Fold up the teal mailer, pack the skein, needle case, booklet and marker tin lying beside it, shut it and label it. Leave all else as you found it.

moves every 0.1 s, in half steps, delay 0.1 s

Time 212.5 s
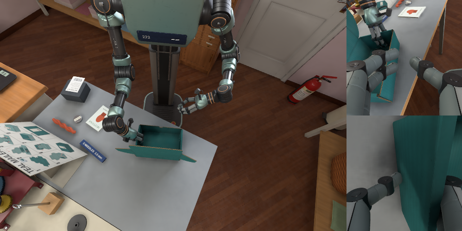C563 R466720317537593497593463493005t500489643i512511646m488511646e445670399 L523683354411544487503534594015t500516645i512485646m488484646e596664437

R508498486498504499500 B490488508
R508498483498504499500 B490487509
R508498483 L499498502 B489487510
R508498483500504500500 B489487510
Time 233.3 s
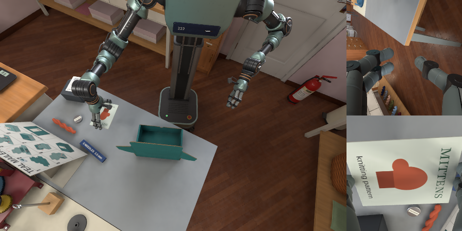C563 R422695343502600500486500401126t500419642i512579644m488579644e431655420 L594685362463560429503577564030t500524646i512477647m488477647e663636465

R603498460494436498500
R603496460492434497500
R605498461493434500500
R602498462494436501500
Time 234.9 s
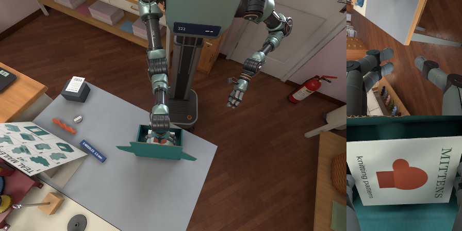C563 R498708314499600501600501493126t500419642i512580643m488580644e492653393 L594685362463560429502577564030t500524646i512477647m488477647e663636466

R498562496
R499544502498500499500
R497518500
hold
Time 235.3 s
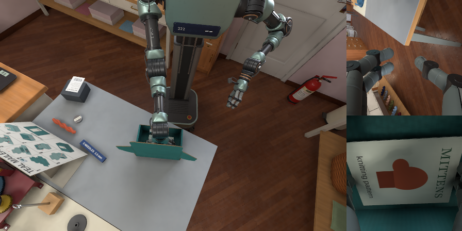C563 R497722313500600501600500493126t500419642i512580643m488580644e490651391 L594685362463560429502577564030t500524646i512477647m488477647e664635466

R498500503
hold
Rt500510504i500493503m500492503
Rt500503501i500498501m500497501
Rt500499500i500501500m500501500
Rt500498499i500502499m500502499
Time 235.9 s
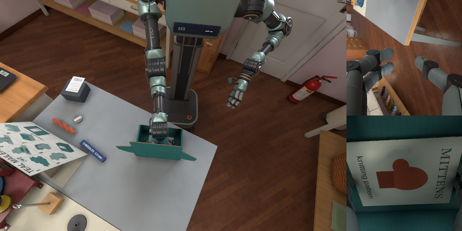C563 R497723313500600500600500493126t500418642i512581643m488581643e489651391 L594685362463560429503577564030t500524646i512477647m488477647e664635466

Rt500497498i500503498m500503498
Rt500496497i500504497m500504497
Rt500494495i500506495m500507494
Rt500496497i500504497m500505496
Rm500502498
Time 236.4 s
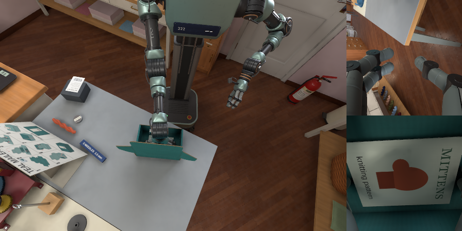C563 R497723313500600500600500493126t500413638i512586639m488586639e489651391 L594685362463560429502577564030t500524646i512477647m488477647e664635466

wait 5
R496498502
R494498501
hold
hold
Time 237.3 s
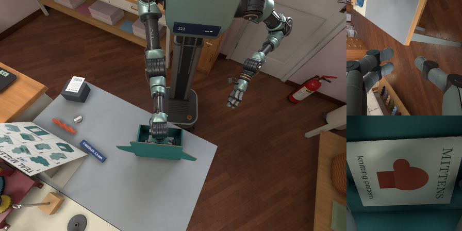C563 R497723312500600500600500493126t500412637i512587638m488587638e489651391 L594685362463560429503577564030t500524646i512477647m488477647e664635466

hold
R501470506
R504438508
R503412512
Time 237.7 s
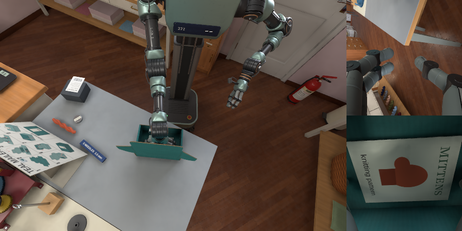C563 R497719313500600500600500493126t500412637i512587638m488587638e490652391 L594685362463560429503577564030t500524646i512477647m488477647e664635466

R498400516500498500500t500503503i500496503m500497502
R479408517501496498500t500511507i500488507m500490507
R455432519503494500500t500512508i500488508m500490507
R424462520503490500500t500513505i500488505m500489506
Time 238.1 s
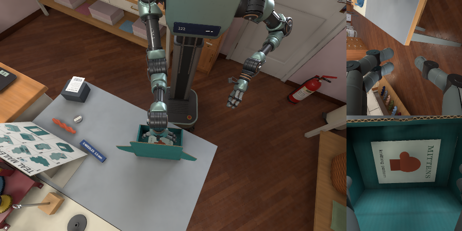C563 R495700316501600500600499495126t500418641i512581643m488582642e491654394 L594685362463560429502577564030t500524646i512477647m488477647e664635466

R399484521504488498500t500510503i500488503m500488504
R388498525504486498500t500507501i500489501m500488502
R388500525502484497500i500488500m500488500
R387498527501484498500t500502500i500489500m500489500
